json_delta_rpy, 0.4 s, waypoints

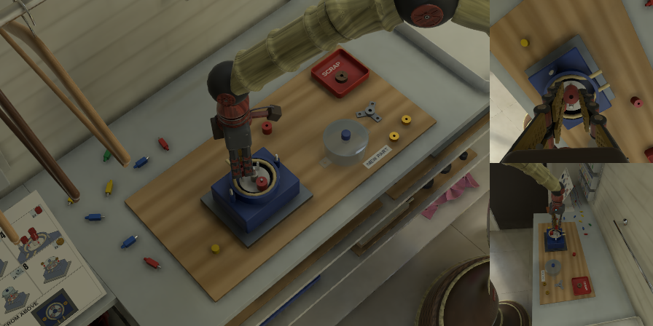R 632 379 168, -1 0 -100, 77 -64 0, 22. Camera -20 1000 1563, 39 -38 -84, -76 -64 -7

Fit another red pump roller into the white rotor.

{"arm": {"position": {"x": -1.8, "y": 1.1, "z": -1.3}, "rotation": {"roll": -0.1, "pitch": -0.1, "yaw": 0.0}, "grip": 0.11}}
